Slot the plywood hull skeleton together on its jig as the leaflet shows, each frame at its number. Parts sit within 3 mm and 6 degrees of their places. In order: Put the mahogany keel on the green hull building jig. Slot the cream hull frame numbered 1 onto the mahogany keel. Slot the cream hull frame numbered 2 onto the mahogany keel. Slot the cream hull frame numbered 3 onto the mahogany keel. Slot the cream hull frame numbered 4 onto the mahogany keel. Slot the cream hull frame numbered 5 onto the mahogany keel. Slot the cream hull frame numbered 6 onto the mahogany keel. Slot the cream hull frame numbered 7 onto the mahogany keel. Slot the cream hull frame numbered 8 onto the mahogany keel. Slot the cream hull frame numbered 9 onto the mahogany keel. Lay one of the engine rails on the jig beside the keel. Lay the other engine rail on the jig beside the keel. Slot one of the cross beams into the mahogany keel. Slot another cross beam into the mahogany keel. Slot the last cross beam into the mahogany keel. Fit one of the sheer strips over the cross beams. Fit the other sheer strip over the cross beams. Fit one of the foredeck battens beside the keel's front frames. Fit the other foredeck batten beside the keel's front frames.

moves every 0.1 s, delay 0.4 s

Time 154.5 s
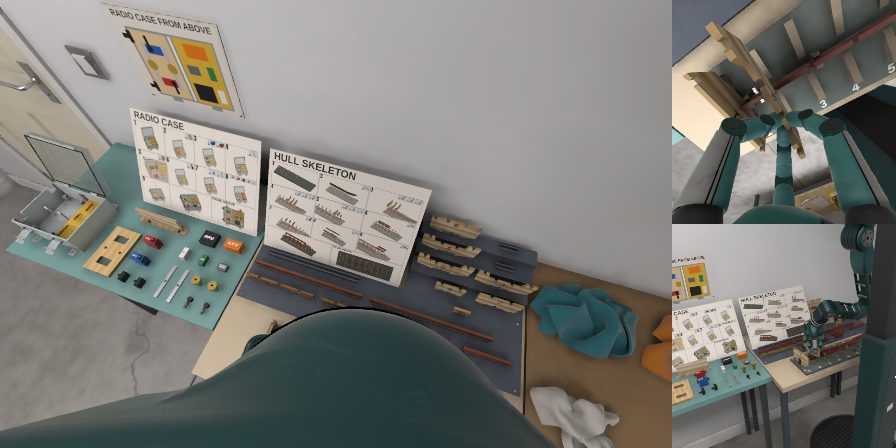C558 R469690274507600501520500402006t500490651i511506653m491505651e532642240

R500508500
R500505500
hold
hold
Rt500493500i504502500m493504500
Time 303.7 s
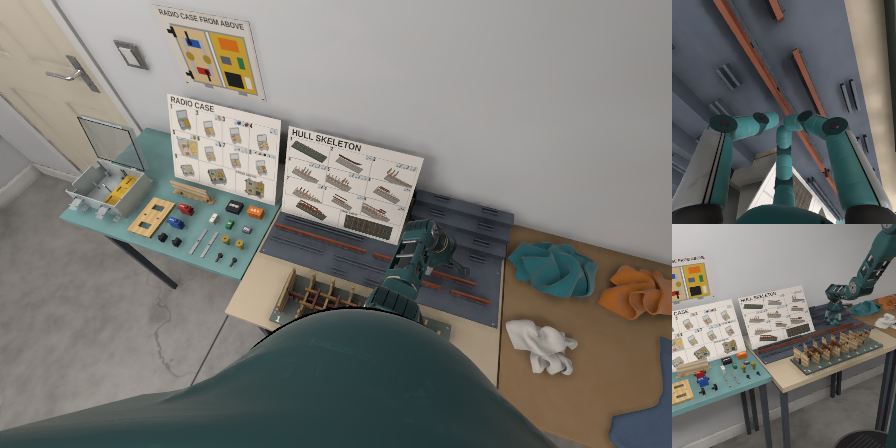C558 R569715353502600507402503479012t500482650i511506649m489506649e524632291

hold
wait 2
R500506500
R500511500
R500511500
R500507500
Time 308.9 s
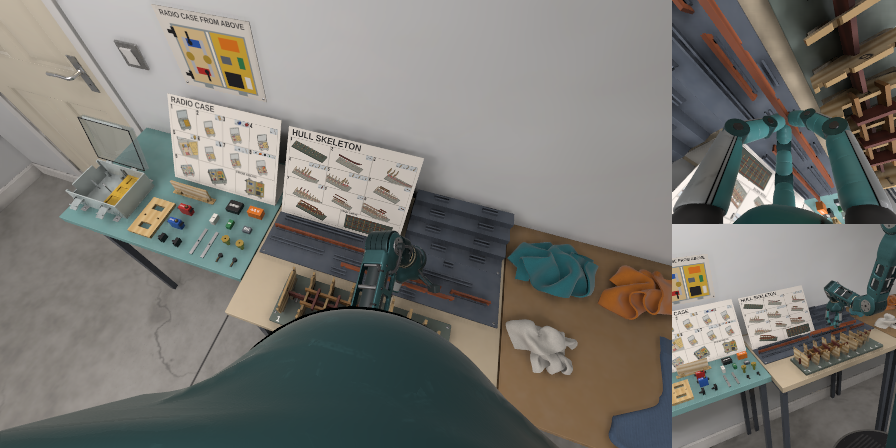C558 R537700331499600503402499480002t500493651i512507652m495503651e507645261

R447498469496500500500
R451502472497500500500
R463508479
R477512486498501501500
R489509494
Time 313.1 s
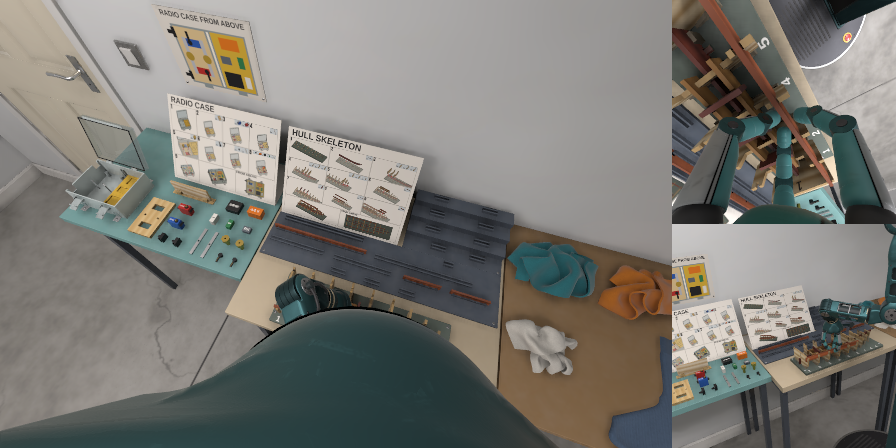C558 R497706307498600496402498479019t500484653i519511653m487508653e505647244

R492495564498474502500
R492495563501474502500
R492494561503474502500
R491495560505473502500
R490497561507473502500
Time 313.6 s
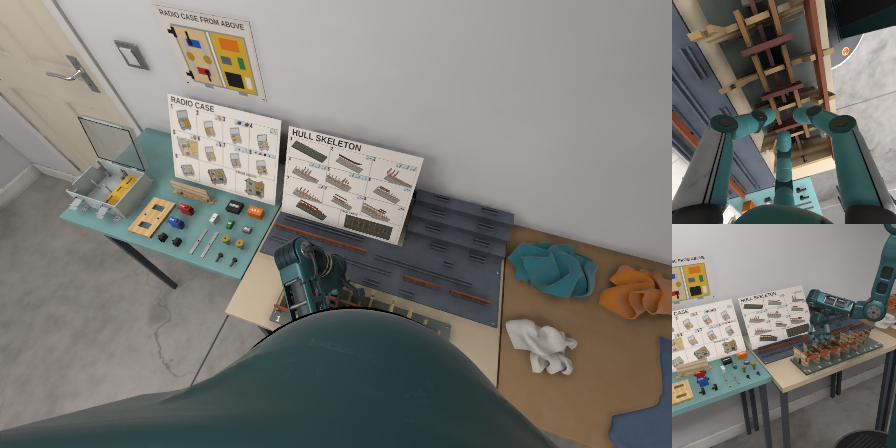C558 R494699333499599488416493446026t500479653i519511653m482511653e498644267

R490500559509474501500
R491503554509476501500
R493507538507482500500
R495509522505489500500
R497507508
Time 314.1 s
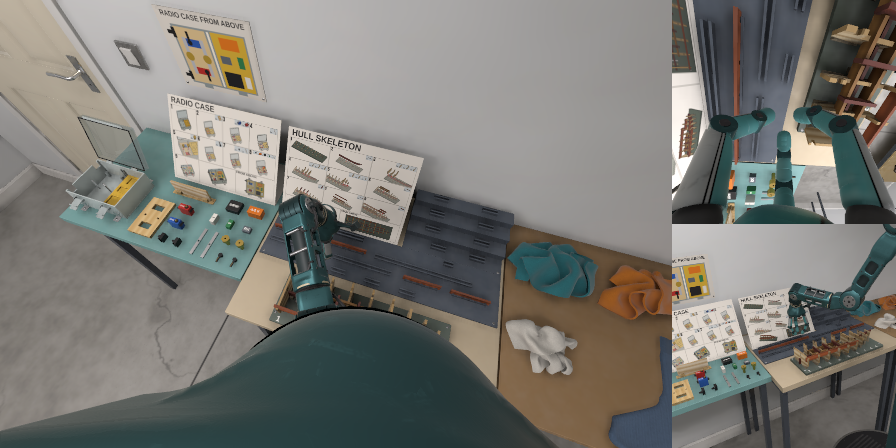C558 R489697363501600494448496415026t500479653i519511653m482511653e494636289

hold
hold
R500500500
hold
R500503500
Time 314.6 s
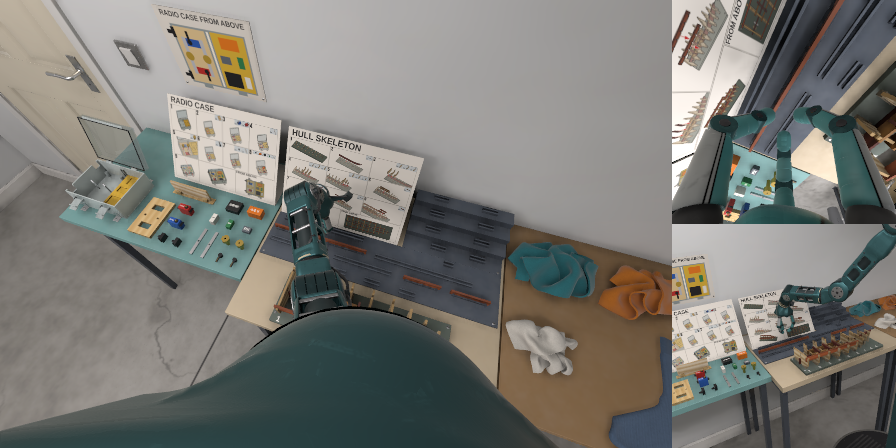C558 R486700377502600502469503405026t500479653i519511653m482511653e493631296

R500509500e500510499
R500517500e500519499
R500523500e500523499
R500523500e500522500
R500520500e500522499
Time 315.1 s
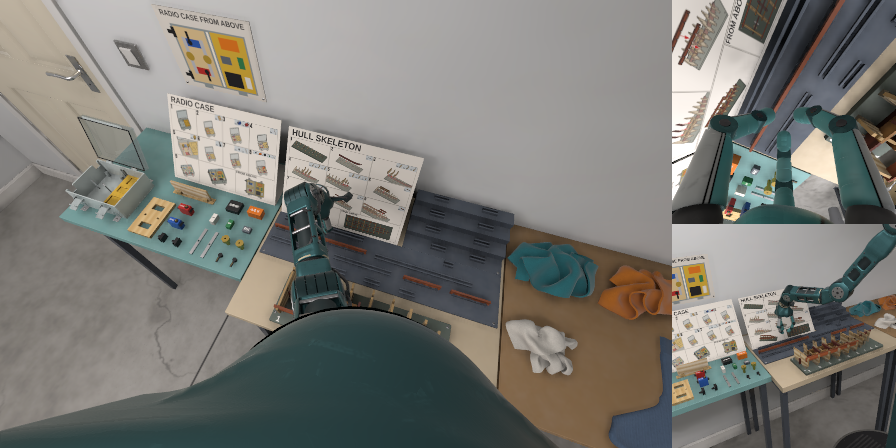C558 R486701377501600503469503405026t500479653i519511653m482511653e493632296

R500513500e500516499
hold
hold
hold
hold
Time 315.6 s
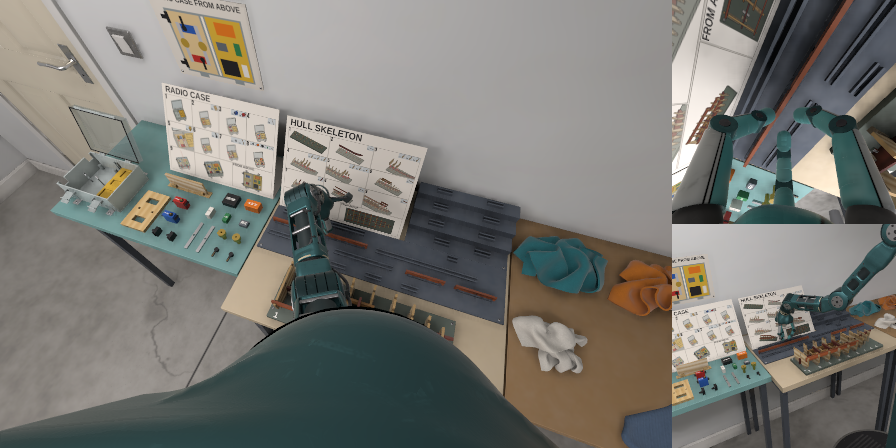C558 R486700377501600503469503405026t500479653i519511653m482511653e493632295

hold
R500506501
R500511501500500501500
R500509500
hold
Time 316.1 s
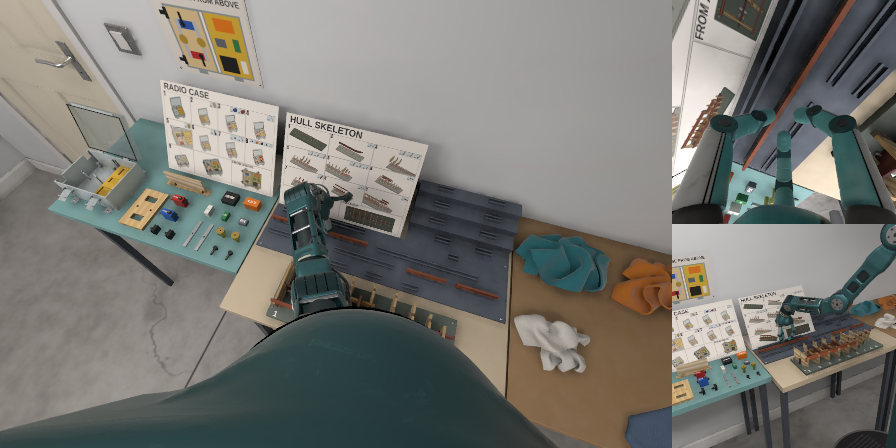C558 R486700378501600503469503405026t500479653i519511653m482511653e493631295

hold
hold
hold
hold
hold
R501506500
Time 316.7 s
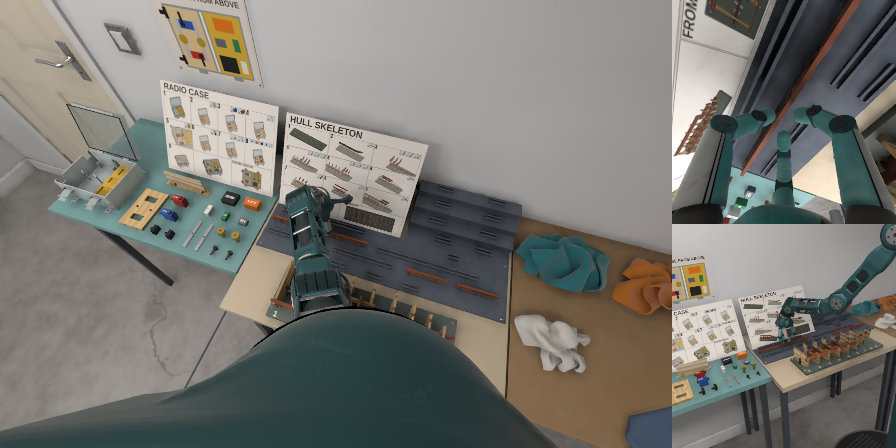C558 R486703378500600503469503405026t500479653i519511653m482511653e493631296

R501511500500500499500
R501511500
R499508500
R500504500
R500501500
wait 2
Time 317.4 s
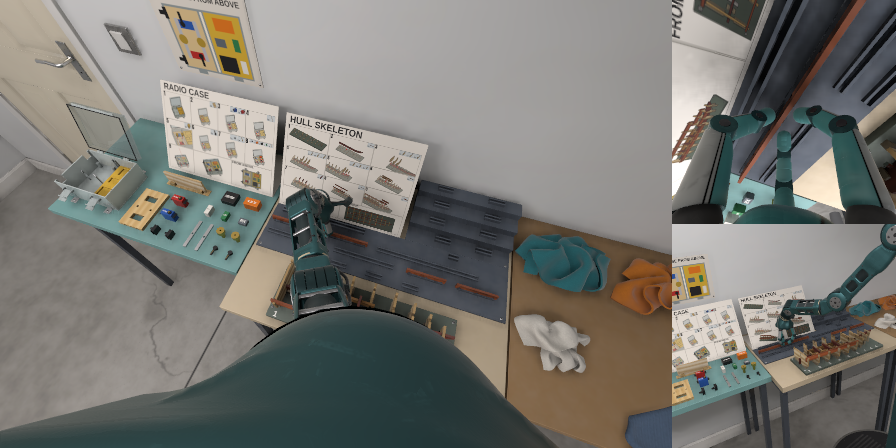C558 R487707378501600503469503405026t500479653i519511653m482511653e493629298

Rt500506500i495497500m505497500
hold
Rt500506500i495497500m505497500
Rt500506500i495497500m505497500
Rt500506500i495497500m505497500
Rt500504500i495497500m505497500
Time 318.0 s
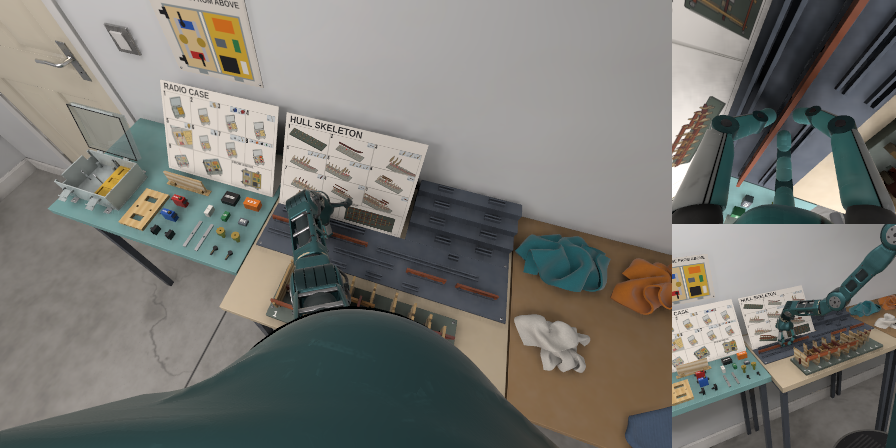C558 R486708378501600503469503405019t500483653i516509653m485509653e493629298

Rt500500499i499499499m506497499
Rm507496499
Rt500505498i497498498m503498498
Rt500511496i491495496m508495495
Rt500516493i485491492m514492490
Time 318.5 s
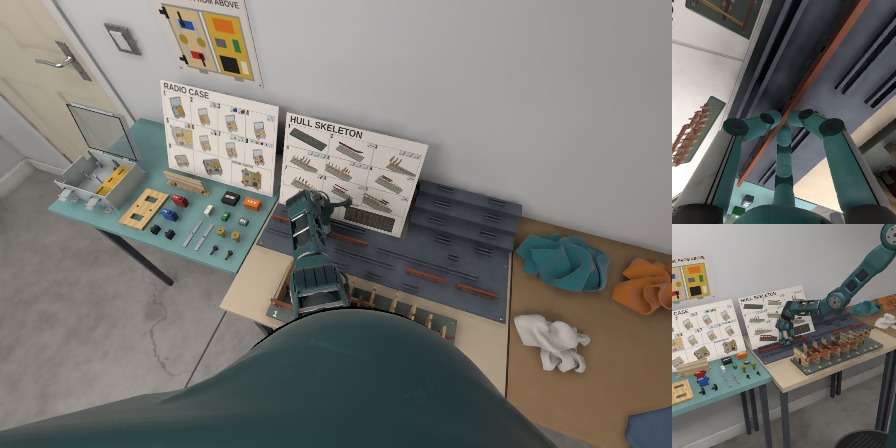C558 R486708378501600503469503405009t500486654i511506654m490506654e493629298

Rt500518491i482489489m518489487
hold
hold
R500494500m516491489
R500488499
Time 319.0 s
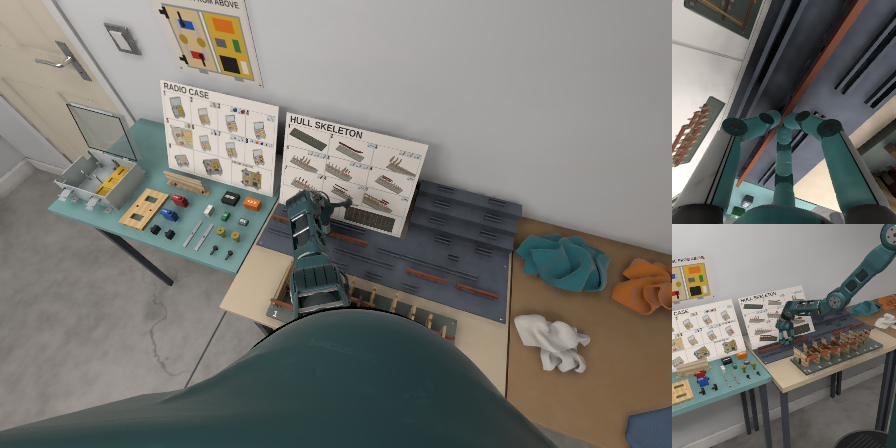C558 R486708378501600503469503405002t500487654i507504651m494504652e493629298

R502484495
R504482489
R508478480501500500500
R512476470
R515476461
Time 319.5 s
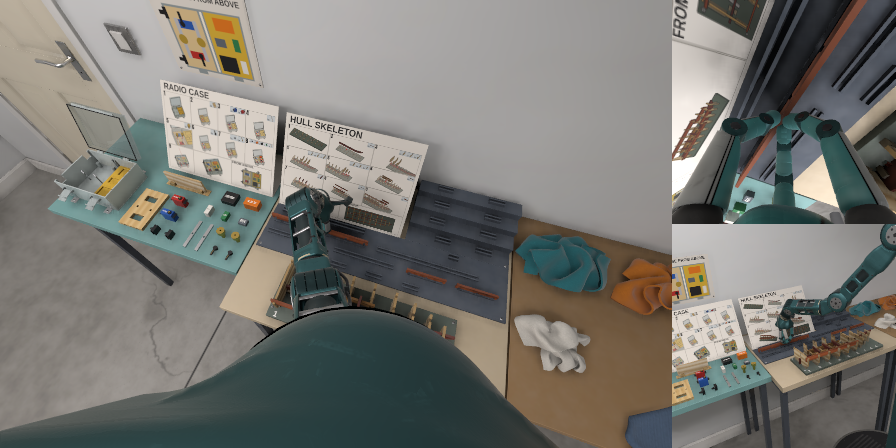C558 R487704377501600503469503405002t500487654i506504651m494504651e494631295

R517476454500500499500
R519478449
R521481446500500500500
R521485445500500500500
R520491448500500499500
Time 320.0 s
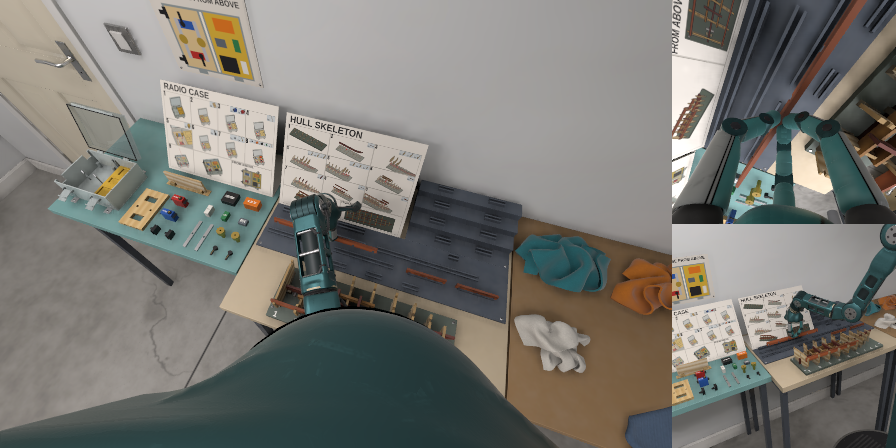C558 R493691360502600505469505405002t500487654i506504651m494504651e498642276

R515500461
R510507475
R505506489500500500500
R501503498
hold
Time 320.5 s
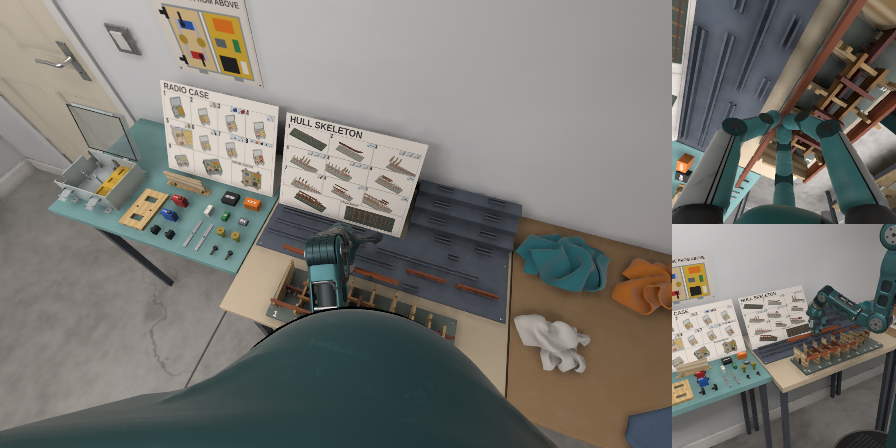C558 R504685333502600506469507405002t500487654i506504651m494504651e503647251

R500500500499500500500
hold
R500500500
hold
hold
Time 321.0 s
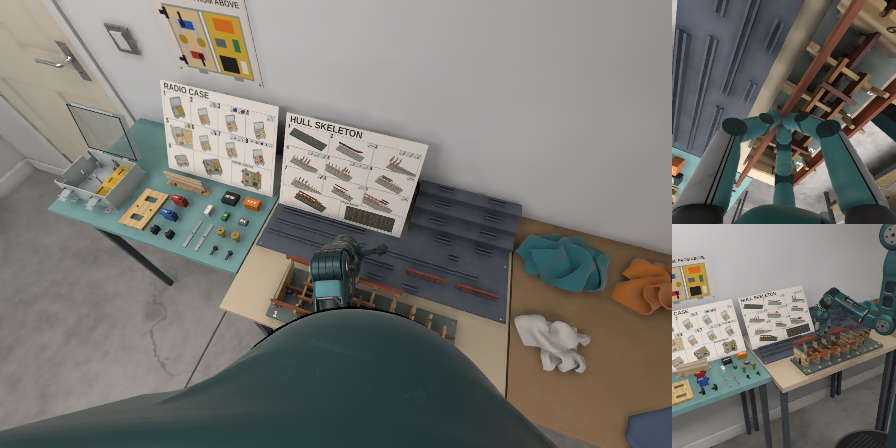C558 R505686331502600506469506405002t500487654i506504651m494504651e504647247

R499505500501500500500
R499510499502500499500
R499511498
R500509499
R500508500
R500508500
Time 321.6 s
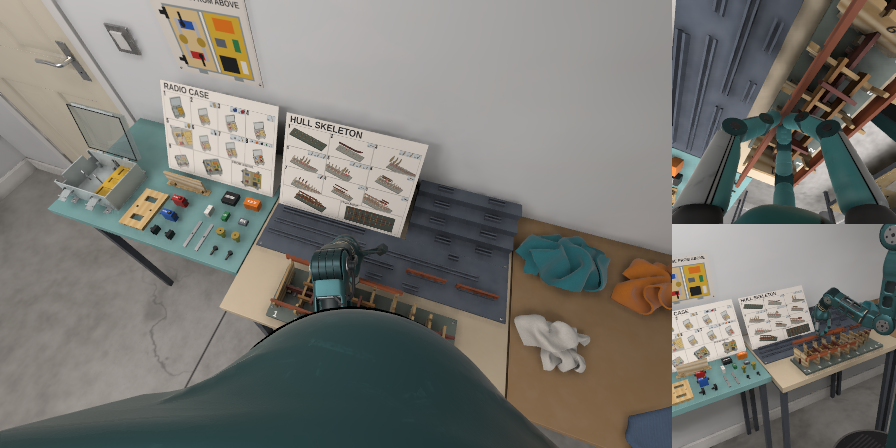C558 R505688331502600507469507405002t500487654i506504651m494504651e504647245

R500508500
R500508500
R500507500
R500505500
hold
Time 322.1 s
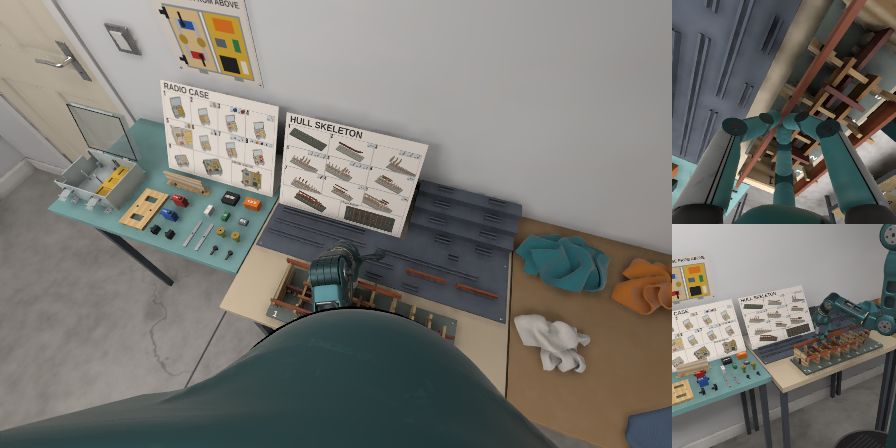C558 R505692330503600508469508405002t500487654i506504651m494504651e504647244

hold
Rt500501498i503502500m497501500
Rt500495499i504502500m496502500
hold
Rt500495499i504502500m496502500
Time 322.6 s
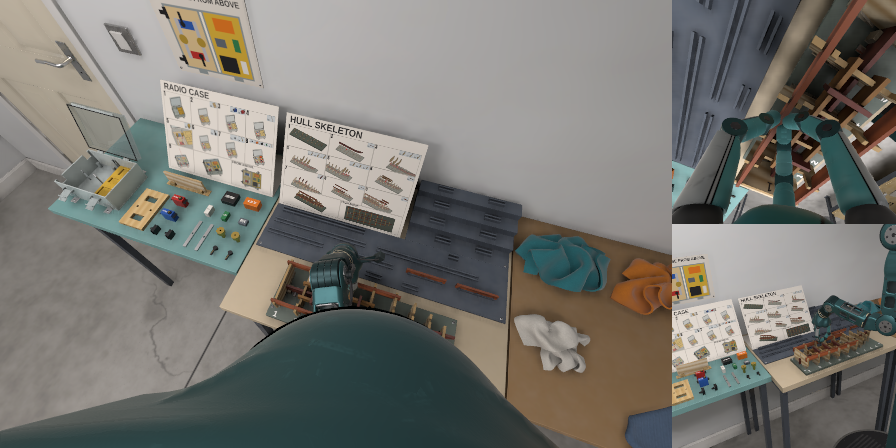C558 R505695331503600508469508405002t500487654i506504651m494504651e504647244

Rt500494499i504502500m496502500
Rt500494500i502501500m498501500
Rt500497500i501501501m499501501
Rt500500501
Rt500502500i500500501
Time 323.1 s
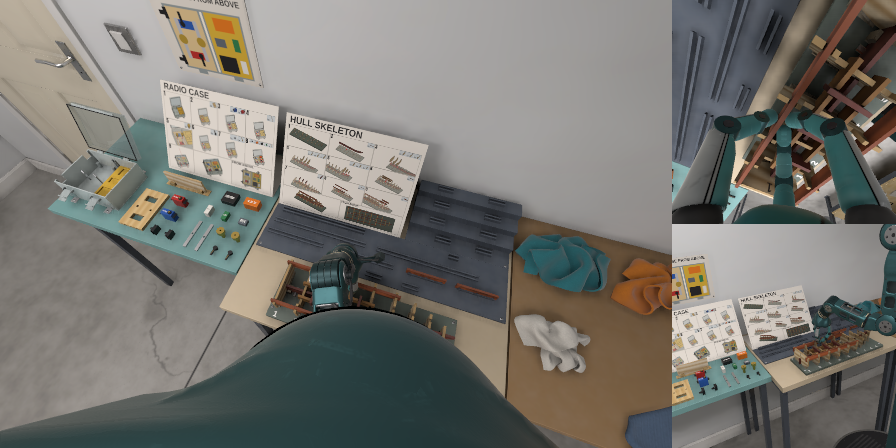C558 R505695330503600508469508405012t500481653i510506651m490506651e504647244

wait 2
R505489500500503501500t500501500i506503500m494503500
R513478500500507501500
R530479499499515501500
R547486498499522502500
R556493498499526503500
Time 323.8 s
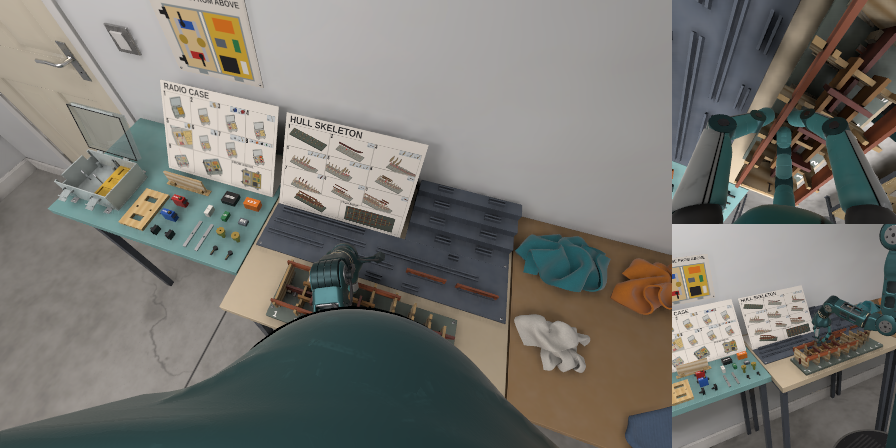C558 R505695330503600507468508405017t500478652i512507652m488507652e504647244

R559497498499528502500
R559502498498529501500
R560505499498529501500
R559507500498529501500
R559508500499528500500
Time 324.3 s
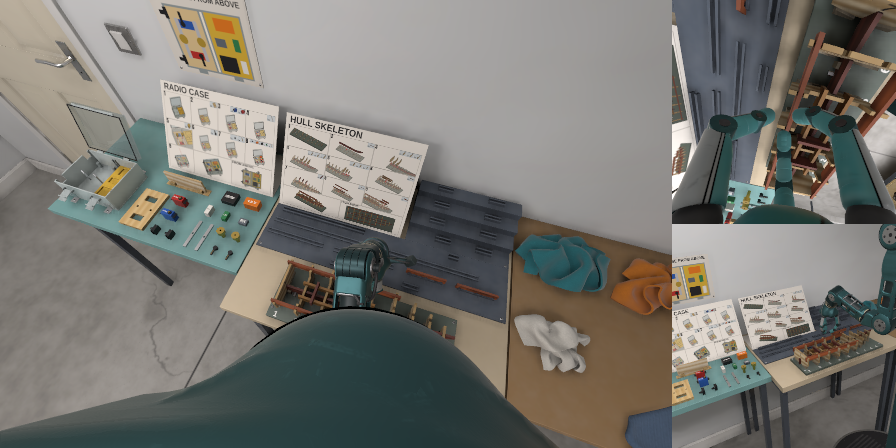C558 R526687330501600506437505422025t500479653i518510652m482510652e504647251

R559509499499528500500
R559510499498528500500
R559511500498528500500
R557513500498527499500
R553514500499525499500
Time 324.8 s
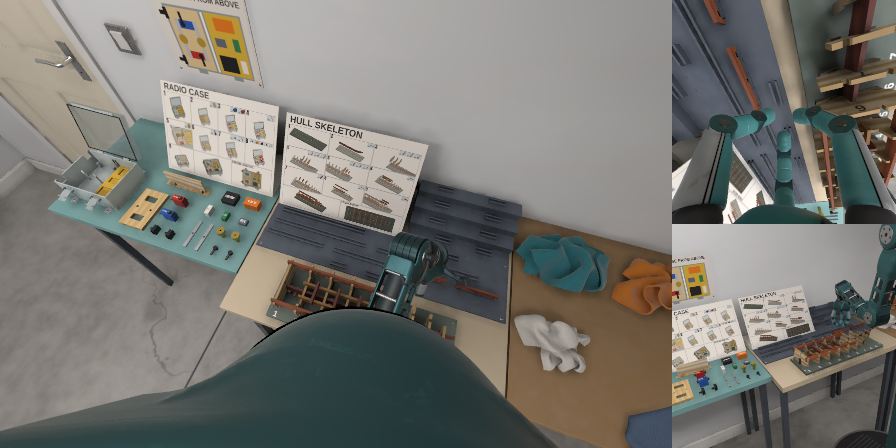C558 R558690330500600503407501464025t500479653i518510652m482510652e513644265

R548515500499523499500
R539516500499519499500
R529515500499514499500
R517513501500509499500
R509510501500504499500
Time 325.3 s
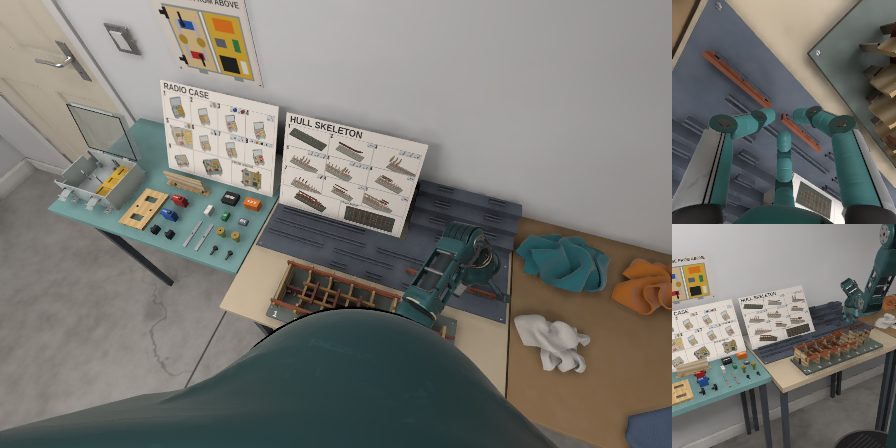C558 R588696330500600501401499513025t500479653i518510652m482510652e531635281

R503506500
hold
hold
hold
hold
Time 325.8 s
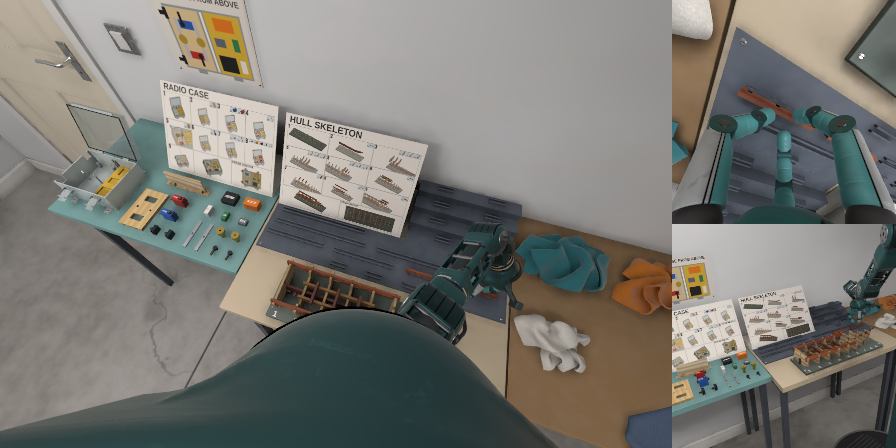C558 R599703330500600500405500531025t500479653i518510652m482510652e540627288

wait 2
Rt500494499i499499500m501499500
Rt500487503
Rt500487503
R500500500500501500500t500487502
Rt500487501
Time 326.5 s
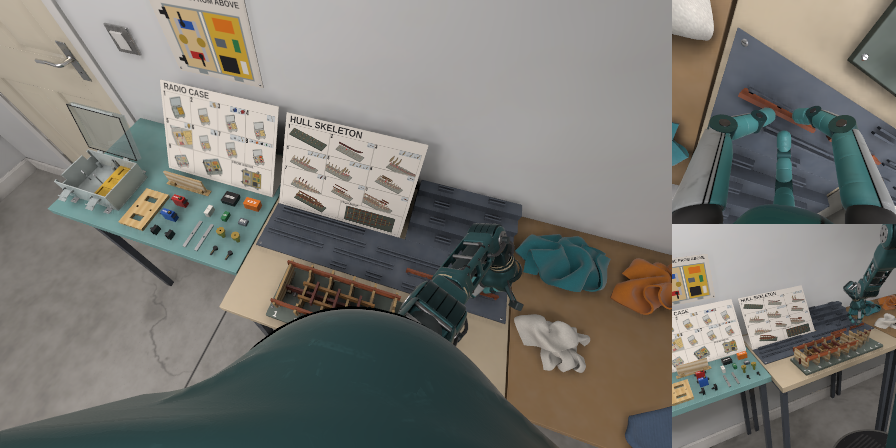C558 R599703330501600500405501531026t500478652i518510652m482510652e540627288

Rt500487501
Rt500487500
Rt500486500
Rt500486499
Rt500486499
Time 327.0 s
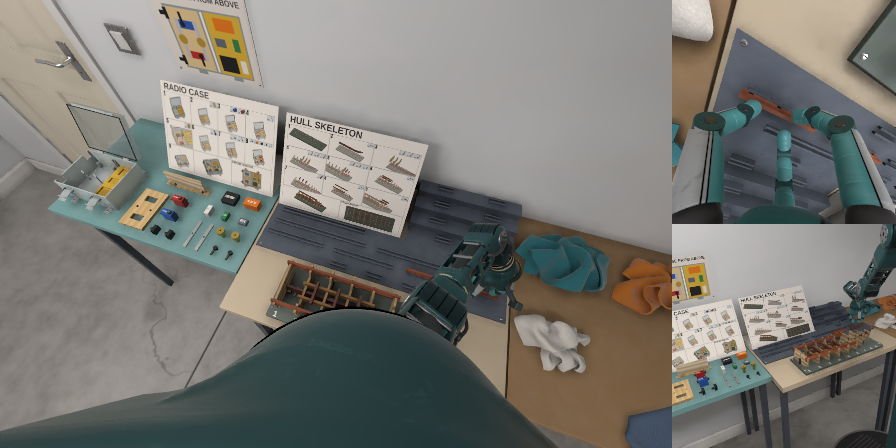C558 R599703330501600500405501532039t500456656i517510652m483510652e540627288

Rt500486498
Rt500487497
R500501500t500476493
R499505500
R499509499500499501500t500485495
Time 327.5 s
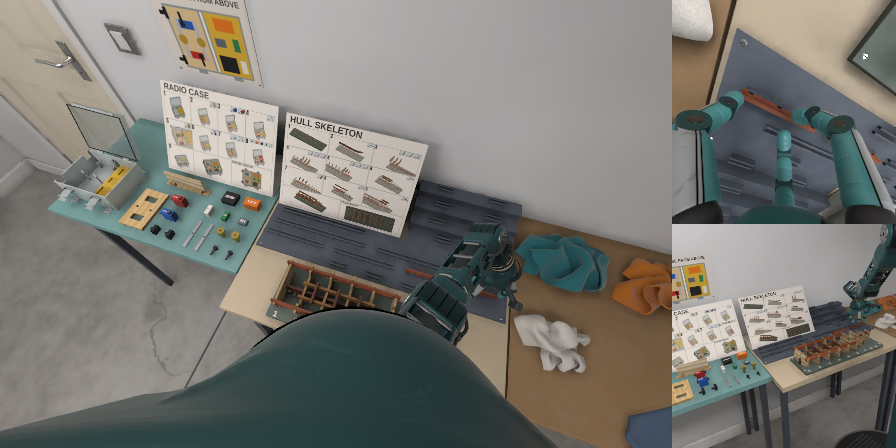C558 R599703330501600500405501532053t500434655i517510652m483510652e540627289

R499510499t500490496
R500507500t500492497
Rt500493497
R500501500t500494498
Rt500494498
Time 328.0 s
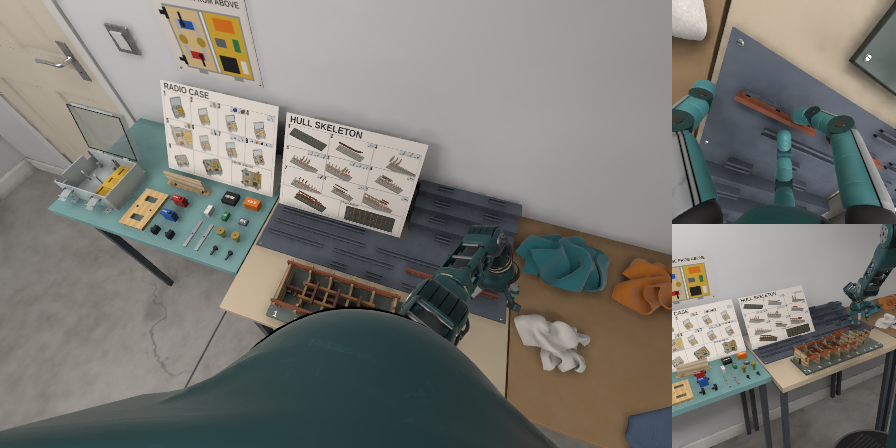C558 R599707330499600500405500531072t500407646i517510652m483510652e541626289

Rt500495498
Rt500493496i493496500m507496500
Rt500493496i493496501m507496501
Rt500493495i493496500m507496500
Rt500495497i494497500m506497500
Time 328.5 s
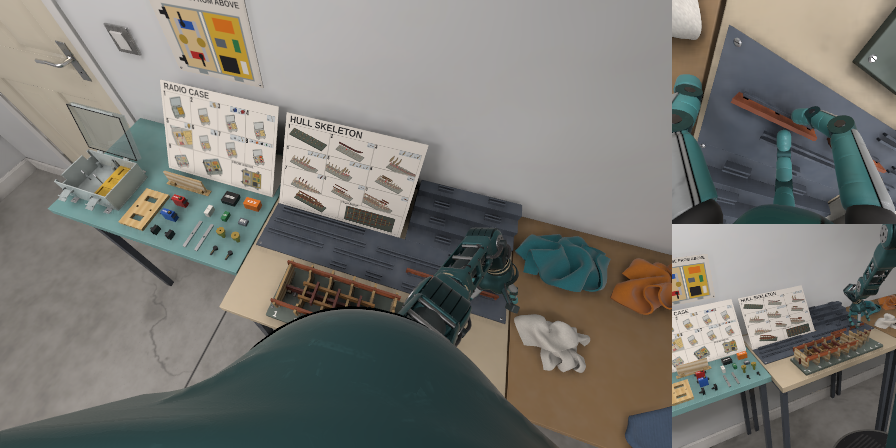C558 R599708330500600500405500531078t500397643i517510652m483510652e541625290

hold
Ri494497499m506497498
R500500500t500501501i492496498m508495497
Ri491495496m510494495
Ri489494494m512493493
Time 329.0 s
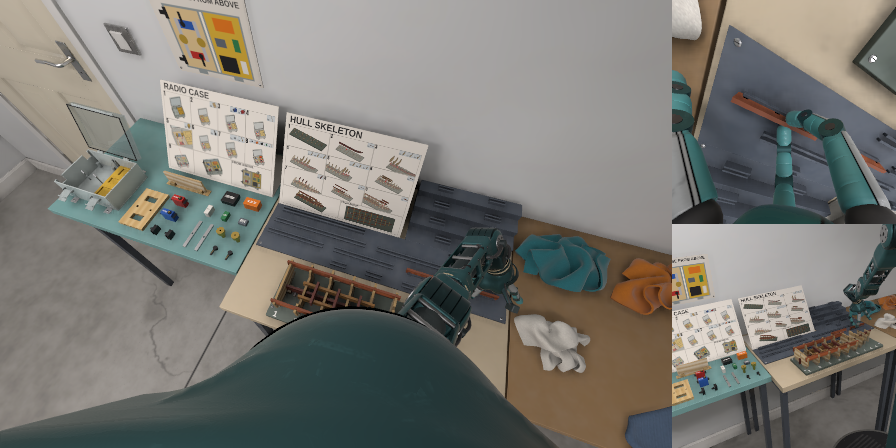C558 R599708330500600500405500531074t500388637i510506653m490506654e541625290

Rt500501500i489494493m513492492
hold
hold
R500496500
R500491500
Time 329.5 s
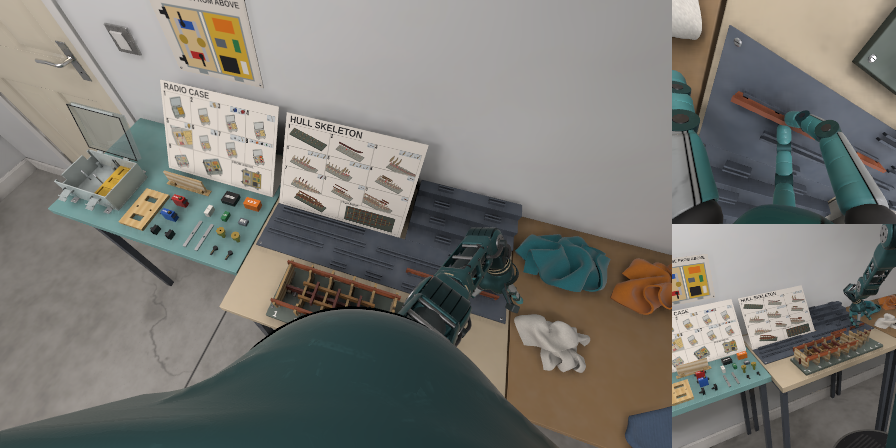C558 R599707330500600500405500531071t500389638i509505654m491505654e541625290

R498488499
R495486498
R487483495
R479480492
R469479488
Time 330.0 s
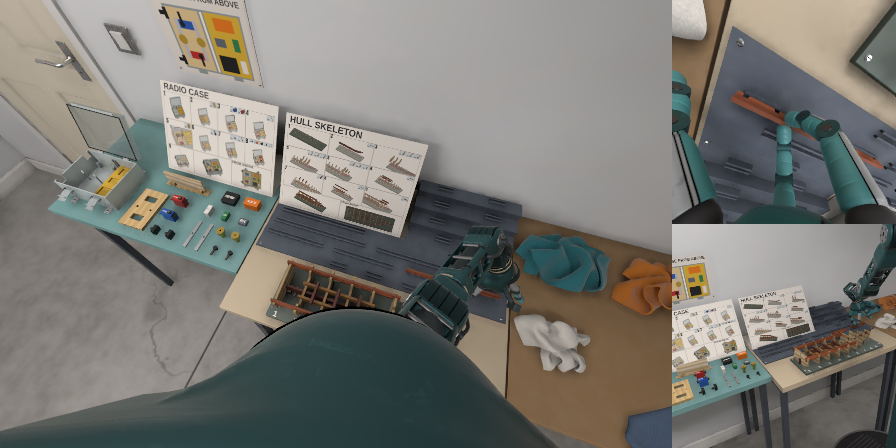C558 R599704330500600500405500531071t500390638i509505654m491505654e540627288

R461479485
R454479482
R450480480
R447482480
R446485479
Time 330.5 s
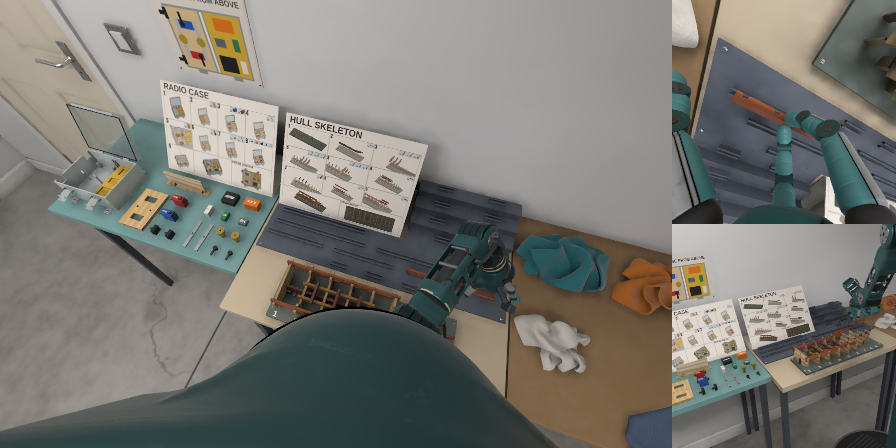C558 R586694325500600500405500531070t500390638i509505654m491505654e528637278

R447490479
R452495481
R465502486
R478507492
R490507497
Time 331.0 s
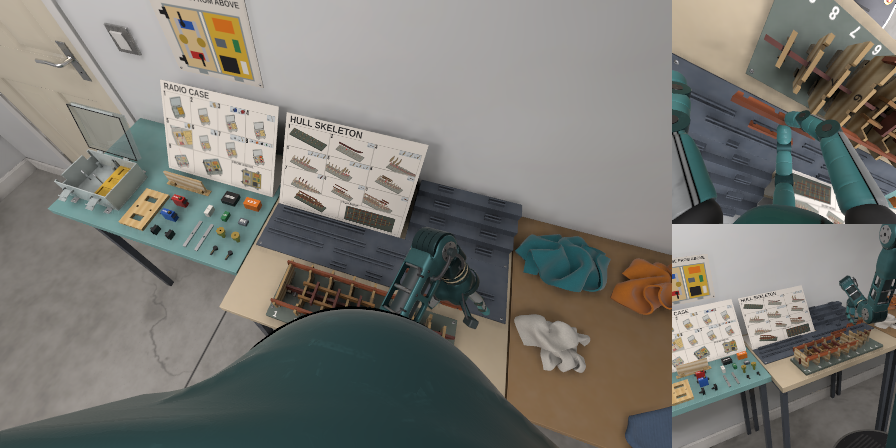C558 R558685313501600500405500531070t500390638i509505654m491505654e511645262

hold
R500501500
hold
hold
hold
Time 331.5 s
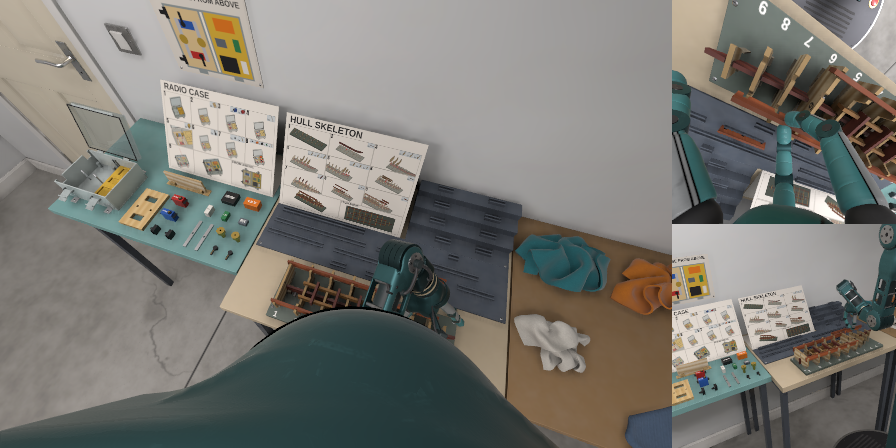C558 R547687309500600500405500531070t500390638i509505654m491505654e507646255

hold
R500504500
R499507501
R499508501
R499507500501500500500
R500508499
